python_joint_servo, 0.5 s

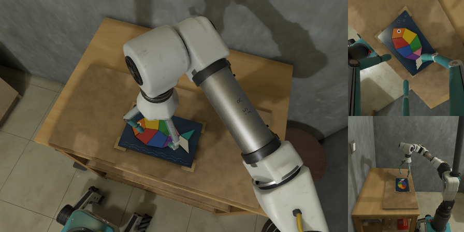R joints 120 51 -85 108 -73 105 -60, 476 -176 159, 0 0 -100, 49 -87 0, 84, tips 0 -48 199, 42 24 200, -42 24 199. Torso joints 199. Base. Camera 292 -288 734, 37 15 -92, 44 -90 3
arm.servo_j([2.097, 0.898, -1.479, 1.889, -1.270, 1.834, -1.049])
arm.gripper.move(0.084)
arm.move_thumb(0.000, -0.048, 0.199)
arm.move_index(0.042, 0.024, 0.200)
arm.move_middle(-0.042, 0.024, 0.199)
torso.move(0.199)
base.move(0.000, 0.000, 0.000)

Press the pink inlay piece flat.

finish()
